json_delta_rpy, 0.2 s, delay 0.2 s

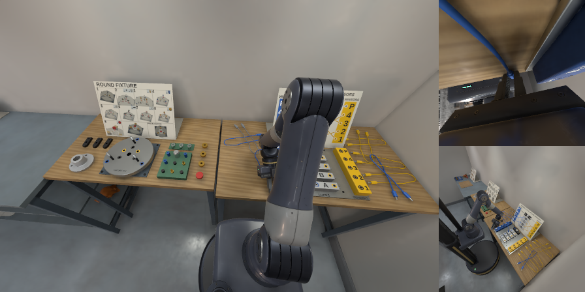R 294 -64 18, -72 -16 -67, 21 -98 0, 12. Base. Camera 17 158 662, 63 4 -78, 6 -100 0

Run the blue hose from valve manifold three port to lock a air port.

{"arm": {"position": {"x": 0.0, "y": -1.0, "z": 22.2}, "rotation": {"roll": 2.0, "pitch": 0.1, "yaw": 0.0}, "grip": 0.00}}
